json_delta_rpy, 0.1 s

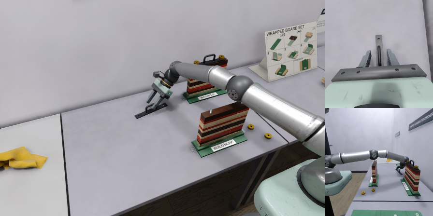R 713 369 50, -12 69 -71, 98 18 0, 46. Camera -69 631 777, 68 -28 -68, -39 -92 -1

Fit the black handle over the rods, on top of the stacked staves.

{"arm": {"position": {"x": -0.1, "y": 0.0, "z": -2.6}}}
